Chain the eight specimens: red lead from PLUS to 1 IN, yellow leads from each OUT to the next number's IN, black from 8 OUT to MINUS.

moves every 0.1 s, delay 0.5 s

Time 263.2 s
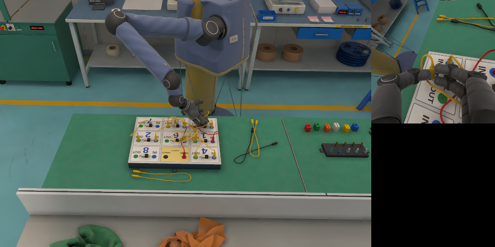C543 R532778557557575533522525406005t500485660i515511660m485512661e419667614

Rt500509495i500494497m500491496
Rm500492496
R500499501500501500500t500508495i500495497
R497499498499502500500
R493499494498502500500
R490499491497504500500m500496498
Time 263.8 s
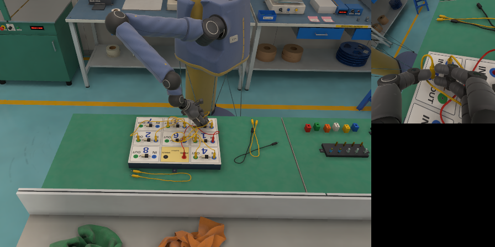C543 R532778557557575533522525406005t500485660i515512660m485512662e419667614

R489500490496505500500t500505497i500494498m500500501
R488501490495506500500i500495498m500501501
R488501489496506500500
R491504493i500494497
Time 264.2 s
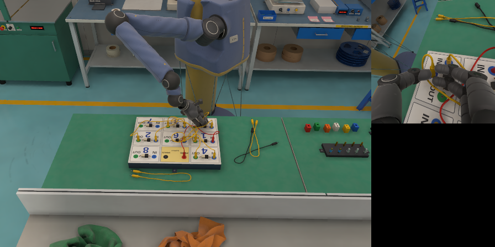C543 R530778556557576531520524405002t500486660i515513661m485507659e419667615

R496507497499501500500t500505497
R498506499t500506497i500493497m500499500
Rt500507496i500492496m500499499
Rm500498499
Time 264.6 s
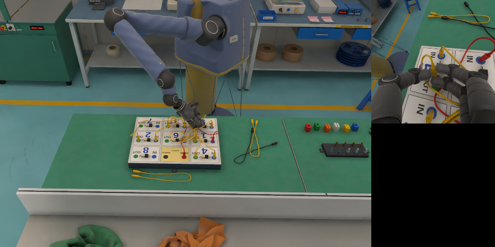C543 R526779551559577522513518403001t500486659i515514661m485505659e417665620

Rt500508495i500491495m500498499
R500499502i500490495
R501502505
R501504508
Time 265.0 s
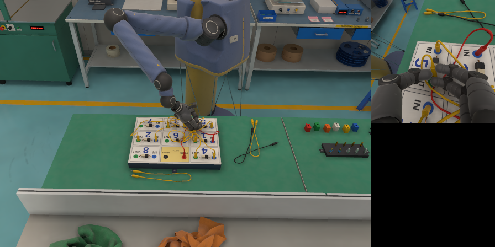C543 R524781549560577520511517402000t500487659i515514662m485505658e416666621

R499504506t500508495
R497503502
R497502500
R497501500
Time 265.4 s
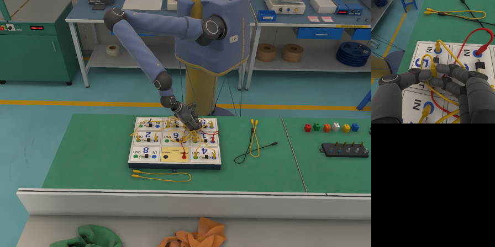C543 R524782550560578520511517402000t500487659i515514662m485503657e416666621

R497500500
R496498500
R495497500
R495496500
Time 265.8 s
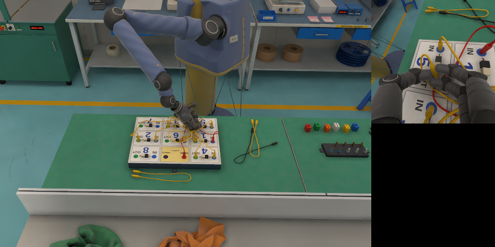C543 R523783551560578520511517402000t500487659i515513661m485501656e416665622

R495496500
R494497499
R494498500
R496498500
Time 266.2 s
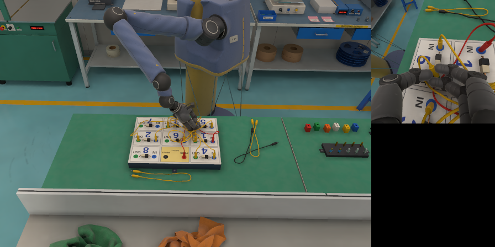C543 R521783551560578520511517402000t500488659i515512661m485502656e416665622

R498499500
R500499501
hold
hold
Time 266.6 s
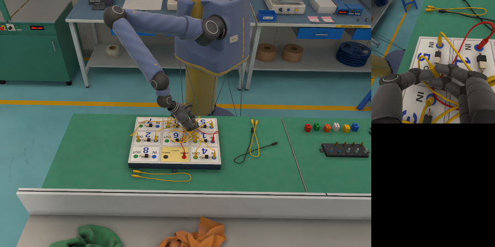C543 R519782550560578520511517402000t500488659i515512661m485502656e416664623

Rt500507496i500492496
Rt500506497i500493497m500502502
hold
hold
Rt500506496i500492496m500501501
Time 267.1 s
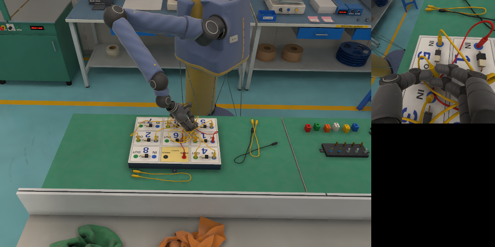C543 R518782550560578520511517402000t500488659i515512661m485502656e416664624

hold
hold
hold
hold
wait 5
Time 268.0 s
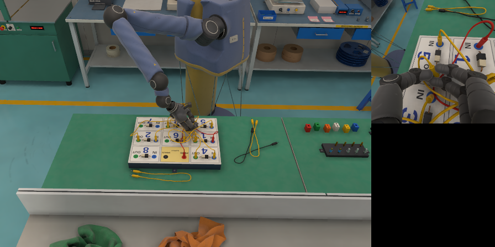C543 R518782550560578520511517402000t500488659i515512662m485502657e416664624

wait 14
R500495501
R501491501t500510494i500489495m500498500
R503486502501498500500t500514490i500485492m500495497
R506484504502497501500t500515490m500494497
R512489507503496501500t500515490i500484492m500494497
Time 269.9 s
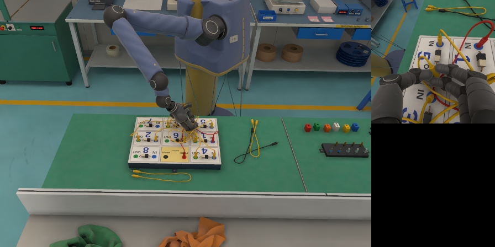C543 R518782550560578520511517402000t500488659i515512662m485502657e416664624

R518496509503496500500i500484491
R519500509503496500500
R518500509503496500500
R517500509502497499500
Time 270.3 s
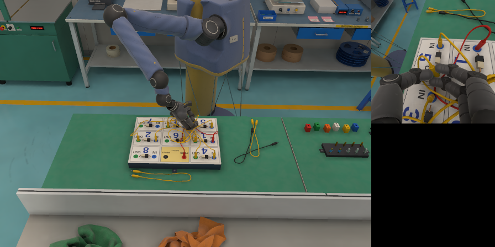C543 R518779550560577521512517402000t500489659i515513662m485501657e416662624

R515500508501498499500
R510499506501498500500
R506499504
hold
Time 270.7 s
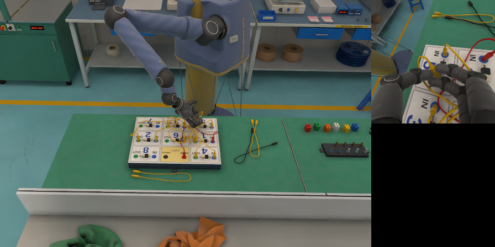C543 R525777554557577528518522404000t500489659i515513662m485501657e418663619

hold
hold
hold
hold
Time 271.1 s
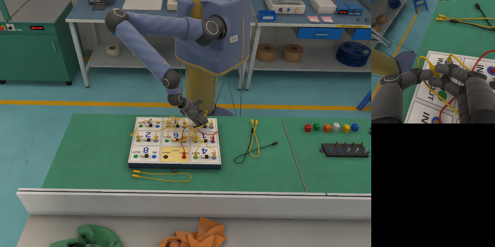C543 R531777557557576532521524405000t500489659i515513662m485501657e419665615

hold
hold
hold
hold
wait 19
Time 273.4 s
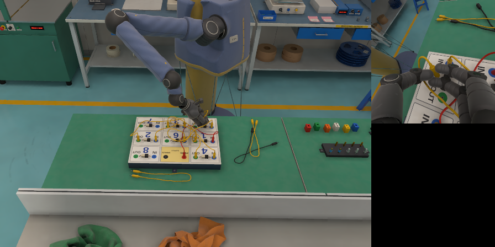C543 R531777557557576532522524405000t500489659i515513662m485501657e419666615

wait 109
R494500499
R487501497t500513492i500485493m500496498
R482502495t500511493i500487494m500498499
R480504493t500510494i500488494m500499499
R484507495t500509494i500488494m500499499
R491509499t500508495i500489495
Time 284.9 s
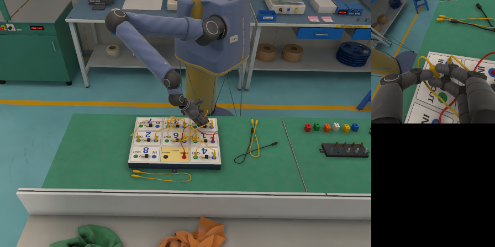C543 R531777557557576532522524405000t500489659i515513662m485500657e419666615

R497505501m500499500
R499501501
hold
Rt500507495i500490495m500500499
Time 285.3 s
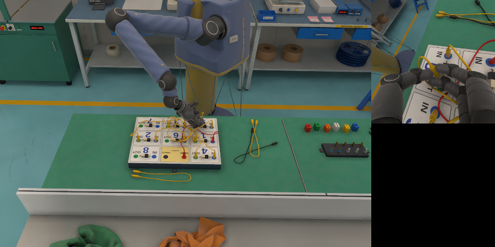C543 R524779554557576532522524405000t500489660i515513662m485501657e419664616

Rm500501500
R501501501
R501503501
R500504500
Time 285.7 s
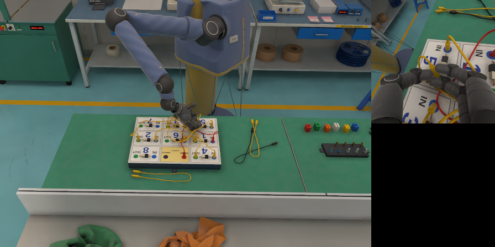C543 R522782554557576532522524405000t500489660i515513662m485501658e419664616

R498503500
R498501500
R498500499t500508495i500489495m500499500
R498499498t500509494m500498500
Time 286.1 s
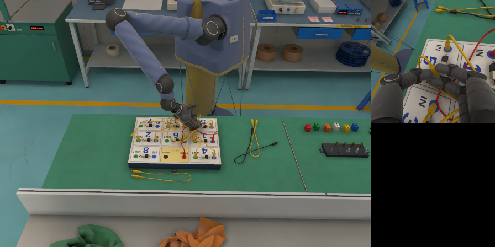C543 R522782554557576532522524405000t500489660i515513662m485502657e420664615

R497498498
R496498497
R495498496
R495498496
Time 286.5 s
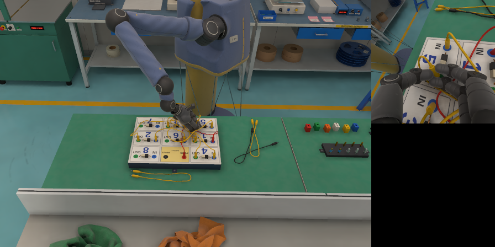C543 R521783553557576532522524405000t500489660i515513662m485502657e420664615

R496498497
R496498497
R496499496
hold
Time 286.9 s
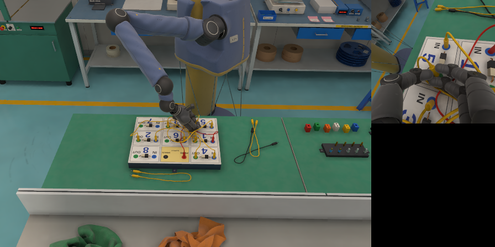C543 R520783552557576533522524405000t500489660i515513662m485501658e420664615

hold
hold
R499498500498501504500t500515490i500484491m500495497
R499499500496501508500t500521485i500479487m500490494
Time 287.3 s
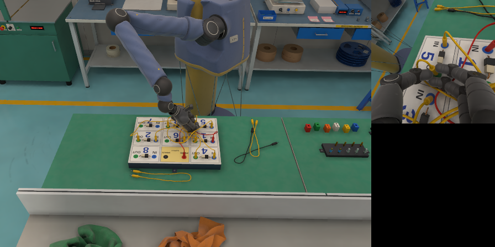C543 R519782551557576533522524406000t500488660i515513663m485501658e420664614

R500500500494500510500t500522484i500477486m500489493
R500501500493500512500t500523483
R500502501493500512500
R500504501495500510500
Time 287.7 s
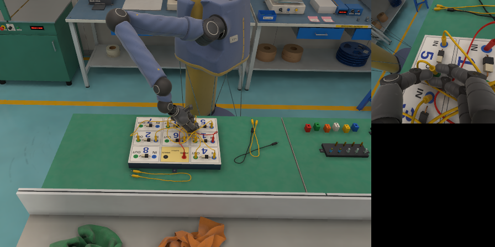C543 R518782550556576532522524405000t500488660i515513663m485501658e420664614

R500506501497501506500
R500508501
R499509501
R500509501
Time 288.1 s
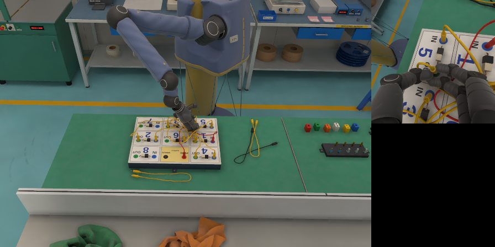C543 R518783550544586525519519404000t500488660i515514663m485499658e422660614

hold
hold
R501502501t500519486i500479487m500494494
R501499501t500507493i500490493m500505499
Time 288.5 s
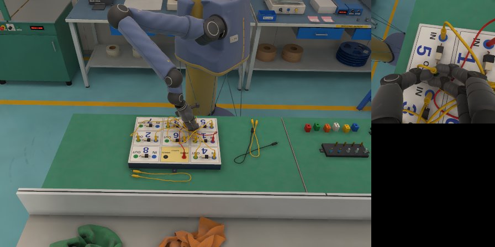C543 R518785550538590521517516403000t500489660i515514663m485499657e423659613

R501497501t500493499i500503496m500518502
R501495500t500487501i500507498
Rt500486502i500508499m500521504
Rt500489500i500508500m500517502
Rm500514501
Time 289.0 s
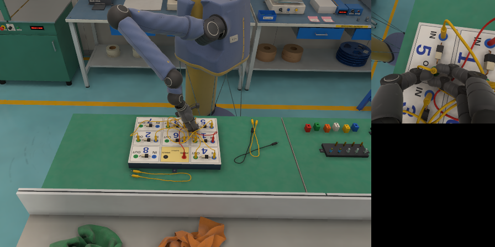C543 R518785550538590522517516403000t500489659i515514663m485499657e423659613

Ri500504500
Rm500504501
R500499501i500501500m500501501
Rt500501500m500499501
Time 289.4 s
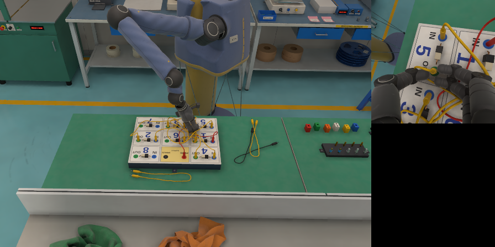C543 R518784550538590522517516403016t500479659i515519660m485516659e423659613

Rt500503500i500499500m500498500
Rt500504500m500497500
Ri500499500m500497500
Ri500499500m500496500
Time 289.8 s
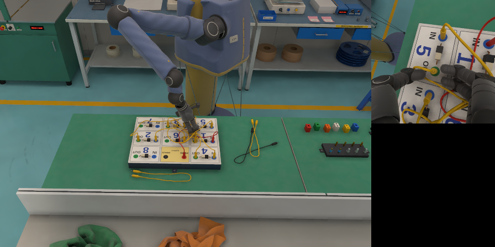C543 R518784550538590521517516403031t500473658i515524660m485528660e423659613

hold
Ri500499500m500497500
Rt500498500m500499500
R499495500t500501499i500498500m500498499
R495486499t500505498i500496499m500496498
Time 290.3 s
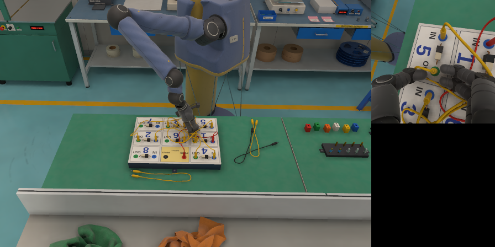C543 R518785550538590521517516403025t500477658i515523660m485524660e423659613

R493474497500499500500t500501500i500500501m500501500
R494457497499497499500t500499501i500501501m500502501
R500448500497492497500
R517454506493481495500i500501500
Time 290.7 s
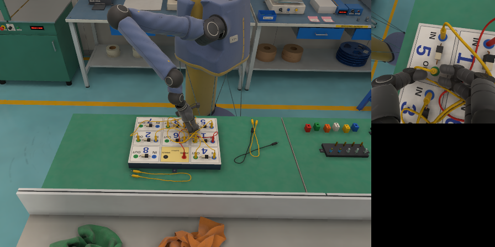C543 R518784550538590522517516403023t500476658i515522660m485521660e423659613

R533467511489472493500
R543483513487467491500
R544493514487465490500
R542497514486464490500
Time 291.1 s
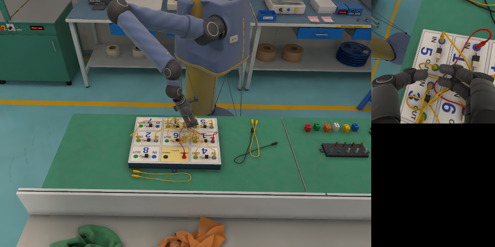C543 R516770548538590521520515403021t500478658i515521660m485521660e423654617

R541498514485463489500
R540498514485462488500
R539499513484462488500
R538499512484462488500
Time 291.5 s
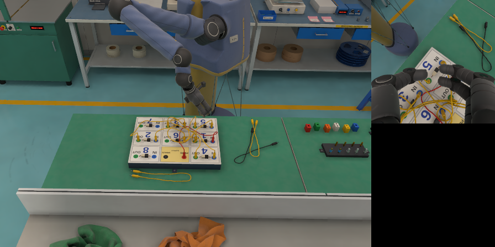C543 R530759553538590523560495420022t500477658i515521660m485522660e425649617

R536499513484463488500
R536498513484462488500
R536498512483462487500e512510478
R537499513483463487500
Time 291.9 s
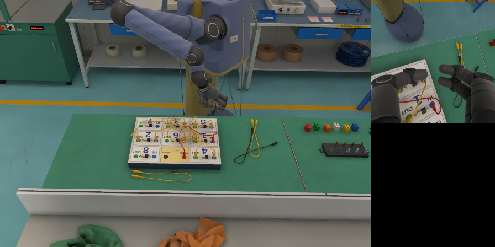C543 R548758559539589525590469470022t500477658i515522660m485522660e429652608

R536498513484464488500
R533499511485467488500
R531501510486470489500
R526503510488474491500
